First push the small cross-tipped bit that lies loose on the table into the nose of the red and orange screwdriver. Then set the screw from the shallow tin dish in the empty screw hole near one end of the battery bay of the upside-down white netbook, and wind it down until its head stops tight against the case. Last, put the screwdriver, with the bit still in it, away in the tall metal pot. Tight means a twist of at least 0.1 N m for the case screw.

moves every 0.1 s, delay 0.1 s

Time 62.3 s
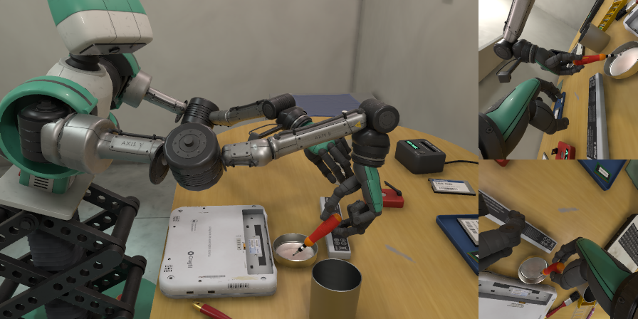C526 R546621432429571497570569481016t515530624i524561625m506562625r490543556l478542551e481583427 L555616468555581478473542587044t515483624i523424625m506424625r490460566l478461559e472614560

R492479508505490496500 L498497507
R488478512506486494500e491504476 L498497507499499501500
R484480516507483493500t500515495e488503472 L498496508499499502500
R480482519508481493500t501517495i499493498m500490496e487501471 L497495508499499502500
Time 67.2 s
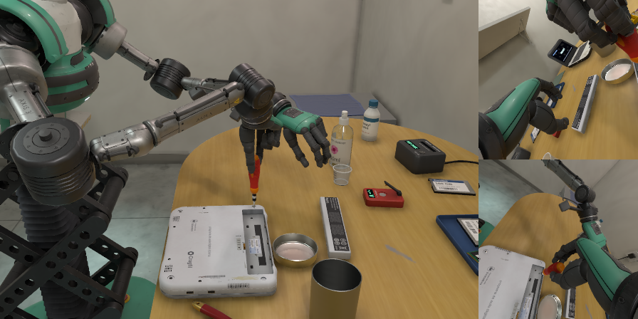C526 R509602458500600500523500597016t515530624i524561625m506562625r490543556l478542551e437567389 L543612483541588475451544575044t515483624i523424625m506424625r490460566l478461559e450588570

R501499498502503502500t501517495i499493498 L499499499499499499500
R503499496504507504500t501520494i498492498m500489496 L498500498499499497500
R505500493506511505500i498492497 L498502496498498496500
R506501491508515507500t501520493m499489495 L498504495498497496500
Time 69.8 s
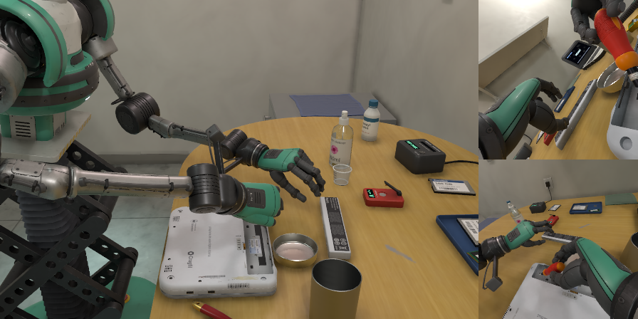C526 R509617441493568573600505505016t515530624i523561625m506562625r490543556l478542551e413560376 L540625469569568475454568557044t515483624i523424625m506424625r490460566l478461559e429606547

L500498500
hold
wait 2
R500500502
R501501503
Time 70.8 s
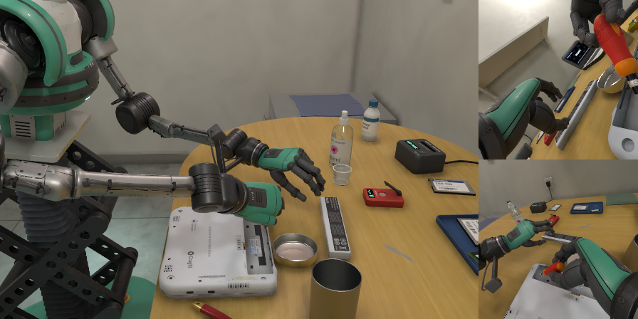C526 R510618442493568573600505506016t515530624i523561625m506562625r490543556l478542551e413561377 L540625469569568475454568557044t515483624i523424625m506424625r490460566l478461559e429606547

R500502502
R500502501
hold
hold
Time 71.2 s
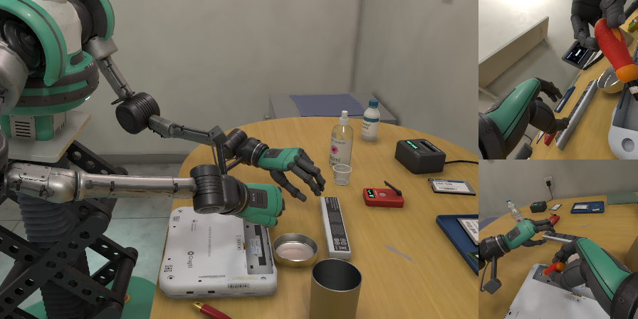C526 R510619443493568573600505506016t515530624i523561625m506562625r490543556l478542551e414562377 L540625469569568475454568557044t515483624i523424625m506424625r490460566l478461559e429606547

Rt500519494i499491497
hold
hold
R500500500
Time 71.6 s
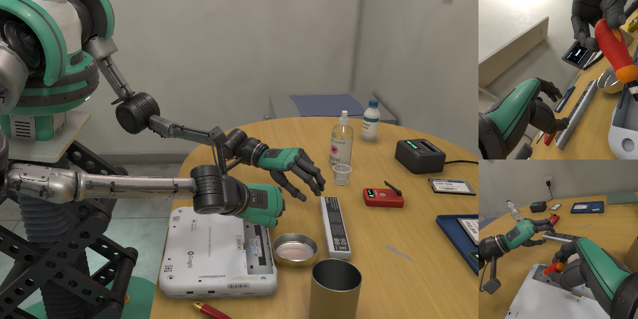C526 R511619443493568573600505506016t515530624i524560625m506562625r490543556l478542551e414563377 L540625469569568475454568557044t515483624i523424625m506424625r490460566l478461559e429606547

R500501500
hold
R500501500
hold
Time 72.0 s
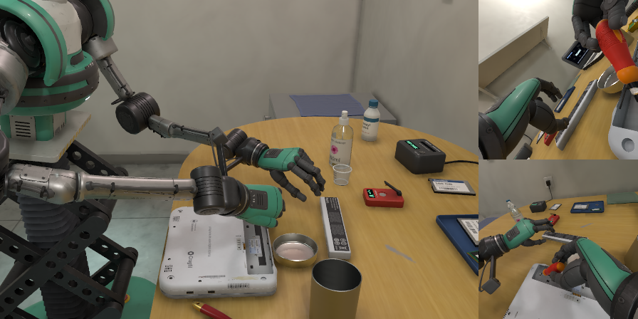C526 R511619443493568573600505506016t515530624i524560625m506562625r490543556l478542551e414563378 L540625469569568475454568557044t515483624i523424625m506424625r490460566l478461559e429606547

R499501500
hold
hold
hold
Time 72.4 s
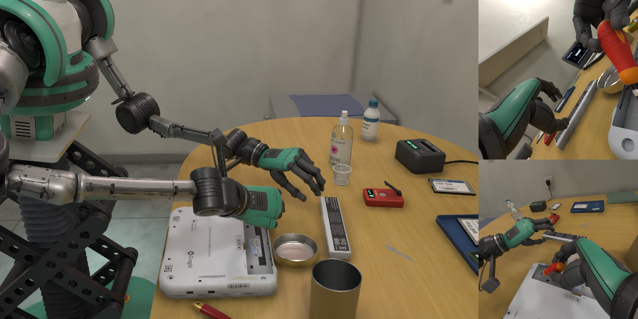C526 R510620443493568573600505506016t515530624i524560625m506562625r490543556l478542551e414563378 L540625469569568475454568557044t515483624i523424625m506424625r490460566l478461559e429606547

hold
hold
R500499499
hold
R500500499
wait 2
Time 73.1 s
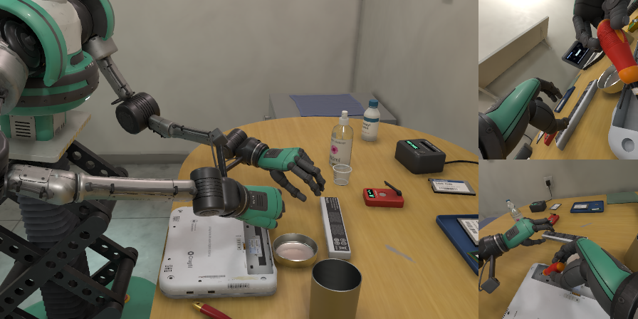C526 R511620442493568573600505505016t515530624i524560625m506562625r490543556l478542551e414563378 L540625469569568475454568557044t515483624i523424625m506424625r490460566l478461559e429606547

R500499500
hold
R500499499
hold
R500500498
R500500497
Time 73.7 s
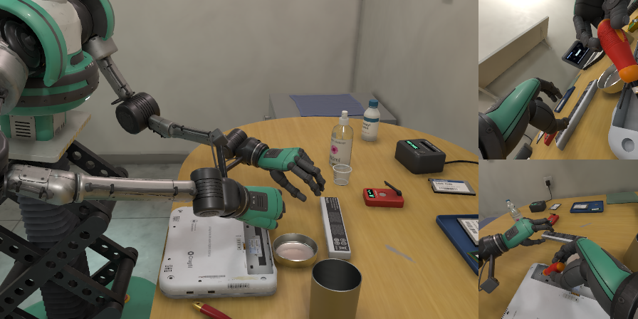C526 R511620442493568573600505506016t515530624i524560625m506562625r490543556l478542551e414563378 L540625469569568475454568557044t515483624i523424625m506424625r490460566l478461559e429606547

R500499496
R500498495
R500498495
R500498495
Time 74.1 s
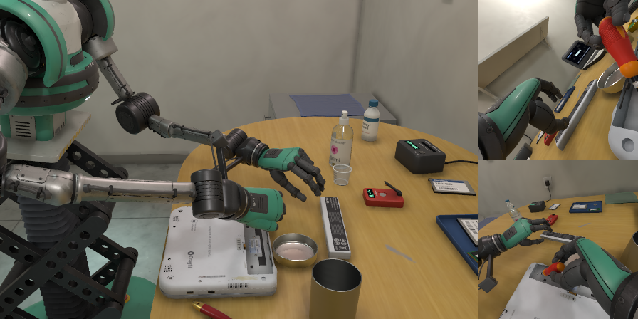C526 R511620440493568573600505505016t515530624i524560625m506562625r490543556l478542551e414563377 L540625469569568475454568557044t515483624i523424625m506424625r490460566l478461559e429606547

R500499496
hold
hold
hold
R500497500500499500500 L500499502e503500505
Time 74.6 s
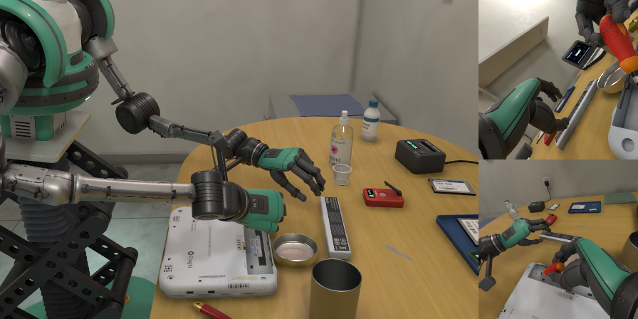C526 R511619439493568573600505505016t515530624i524560625m506562625r490543556l478542551e413562377 L540625469569568475454568557044t515483624i523424625m506424625r490460566l478461559e429606547

R500493500499498499500 L500499503e503500507
R502490502497493496500 L500500505e502500508
R504487506494487493500 L499500505e501500508
R506486512490479490500 L499500507e500501508
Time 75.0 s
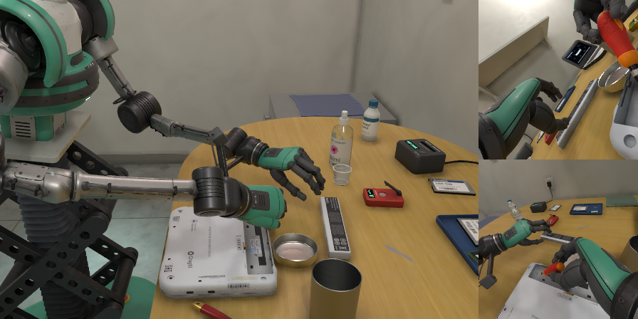C526 R511617439491570571599503510016t515530624i524560625m506562625r490543556l478542551e414562377 L540625470569568475454567557044t515483624i523424625m506424625r490460566l478461559e430606549

R506485516487473487500 L499500508e499501508
R504486519486470485500 L499500508e499501508
R502486521485468484500 L499500507e499501508
R499488522485467484500 L498500507e499501507
